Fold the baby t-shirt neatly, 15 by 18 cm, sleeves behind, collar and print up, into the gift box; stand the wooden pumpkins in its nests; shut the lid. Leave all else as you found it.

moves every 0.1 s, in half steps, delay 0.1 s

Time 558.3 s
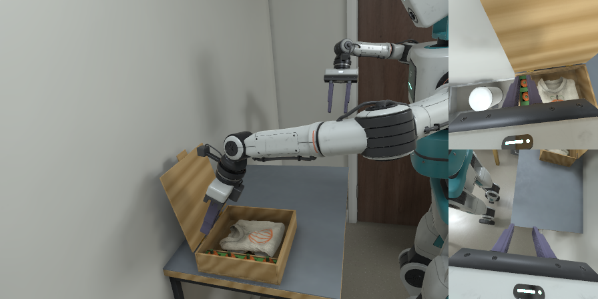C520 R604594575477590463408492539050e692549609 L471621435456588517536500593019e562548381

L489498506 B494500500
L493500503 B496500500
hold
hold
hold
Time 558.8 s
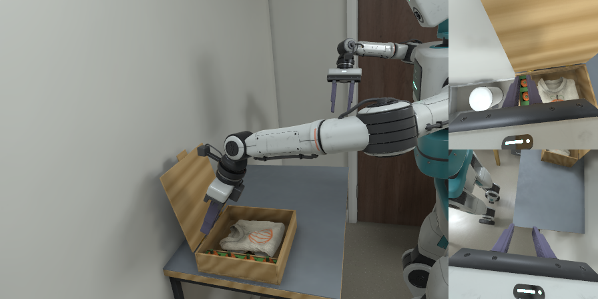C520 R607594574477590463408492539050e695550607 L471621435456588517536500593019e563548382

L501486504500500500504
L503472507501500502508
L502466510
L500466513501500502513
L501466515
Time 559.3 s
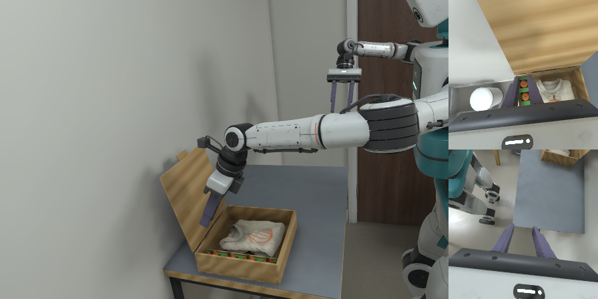C520 R607594574477590463408492539050e695550607 L472615437455587518536500593031e563546382

L501466515501500502504
L501464515
L501466515501500502505
L499466515
L499466515501500502505
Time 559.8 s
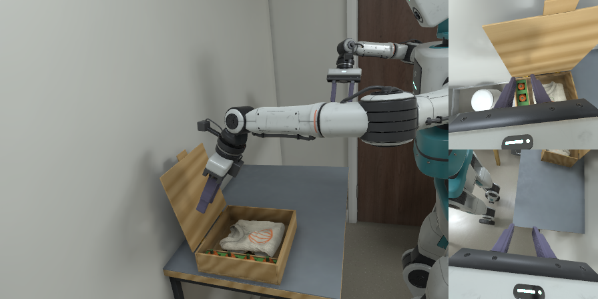C520 R607594574477590463408492539050e695550607 L472606441453587518536500593041e563543382

L499464515
L500464517501500502505
L499462520
L499460522501500502507
L498456522501500504500
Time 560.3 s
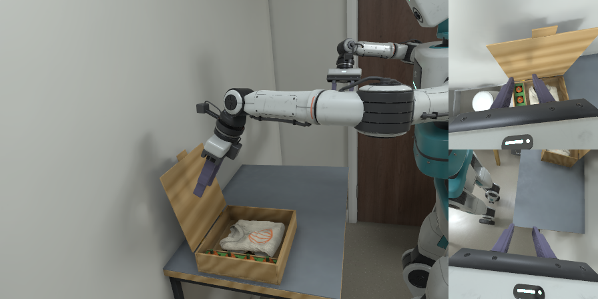C520 R607594574477590463408492539050e695550607 L472595446452586519536500593058e562540385

L498456524501500504506
L497456527e496476518
L495454527501500504505
L496458525
L495464521501500502500
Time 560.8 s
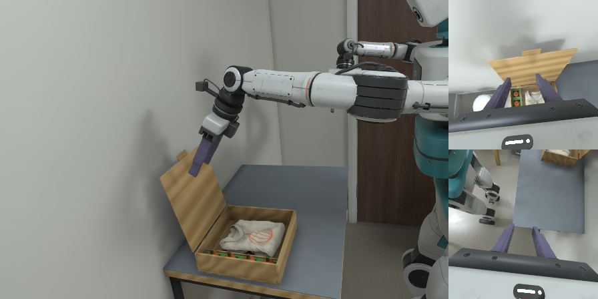C520 R607594574477590463408492539050e695549607 L471583453449584520536500593069e561535389

L491470522501500502500
L491476521
L492482518501500502500
L491488516501500504500
L488490515
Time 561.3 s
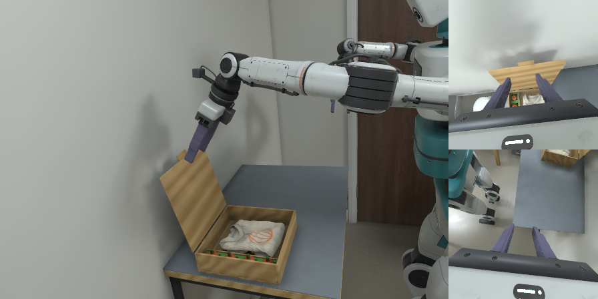C520 R607594574477590463408492539050e695549607 L469576458448583520536500593069e559532395

L488492513
L486494514
L486494514501500502500
L485496512
L485498510
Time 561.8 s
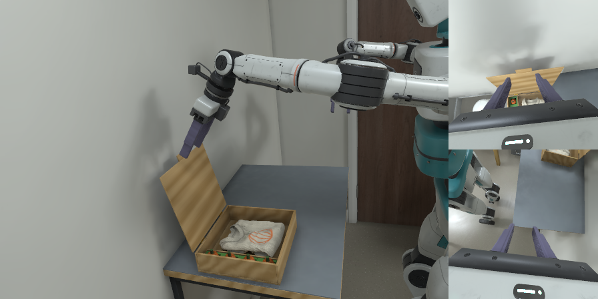C520 R607594574477590463408492539050e695549607 L465574462447582521536500593069e558531400

hold
hold
hold
hold
hold
L489502504499500496500
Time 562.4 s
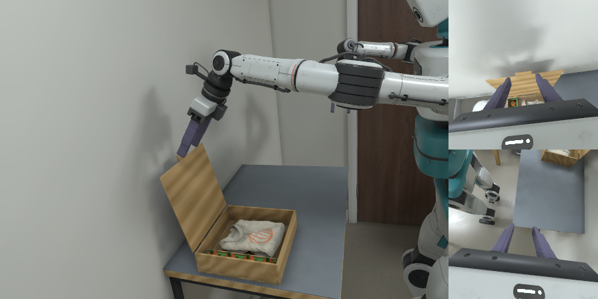C520 R607594574477590463408492539050e695549607 L464574463447582521536500593069e557531402

L481506507498500494497
L482510509495500493500
L483508506496498495500
L487508505499498496500
L491508505499500498500
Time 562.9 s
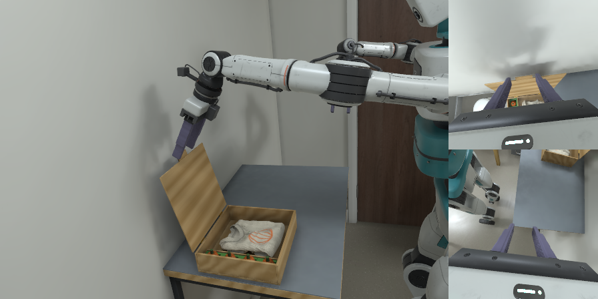C520 R607594574477590463408492539050e695549607 L460575464451585518535500594065e555532412

L493508503
L494508502500500500496
L496510501
L498510501
L498508501
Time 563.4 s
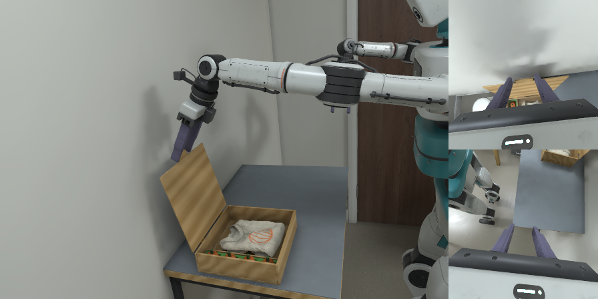C520 R607594574477590463408492539050e695549607 L458578465452586518535500594062e554533416

L498506501
hold
L500502500500500500497
hold
hold
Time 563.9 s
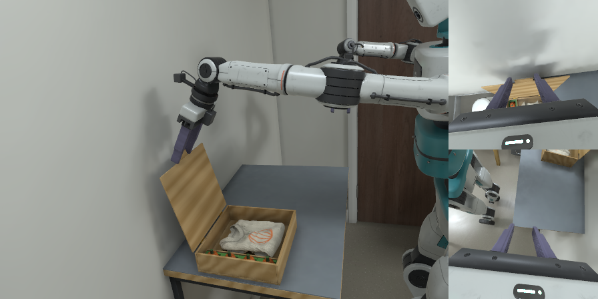C520 R607594574477590463408492539050e695549607 L458579465452586518535500594061e554534415

hold
L500502500500500500497
L500502500500500500497
hold
hold
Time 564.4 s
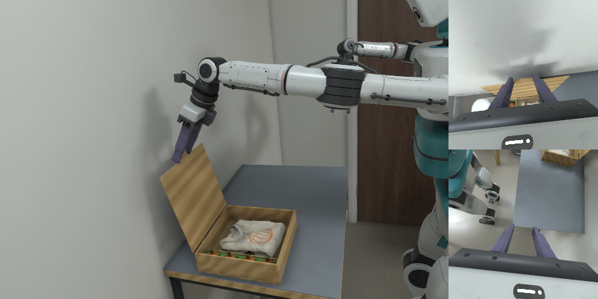C520 R607594574477590463408492539050e695549607 L458579466452585519535500594055e554534415

L497500499498500501497
hold
L497502499500500500497
hold
L500502500500500500497
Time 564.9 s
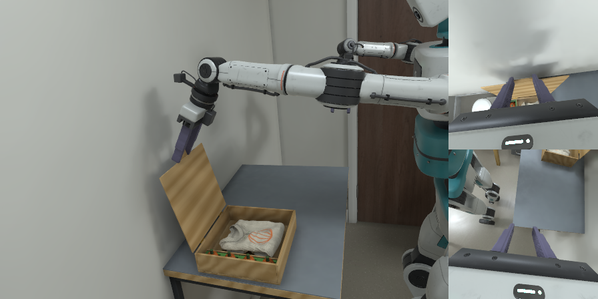C520 R607594574477590463408492539050e695549607 L458579466452585519536500593050e554534415

hold
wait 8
L505502496499500498500
L511500494
L514500493499500498500
L516500492499500496500
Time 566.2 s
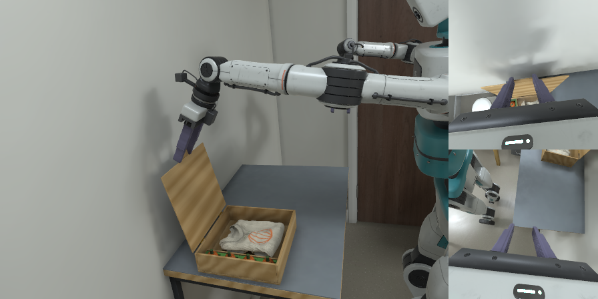C520 R607594574477590463408492539050e695549607 L459579465452586518536500593050e555533414

L516500492
L516500492
L520500490499500498500
L522500490499500496500
L524500489
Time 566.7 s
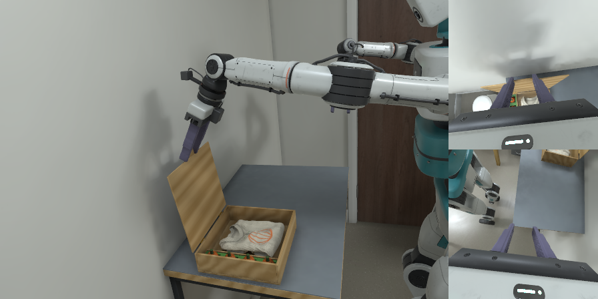C520 R607594574477590463408492539050e695549607 L464578463453586518536500593050e556532408

L527500488
L529500487499500496500
L531500486
L534502487
L536502487499500498500
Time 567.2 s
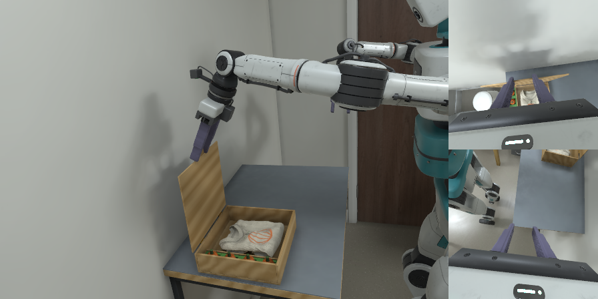C520 R607594574477590463408492539050e695549607 L472578460455588517535500593050e558531400

L537504486499500496500e513492472
L536506487
L537506486499500496500
L539508485
L539510485
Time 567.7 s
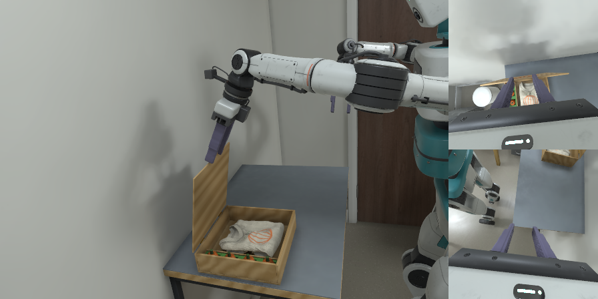C520 R607594574477590463408492539050e695550607 L483579456456588516535500594050e562531391

L539512485499502498500
L537514486
L537514486499500498500
L537516486
L536518487499500498500
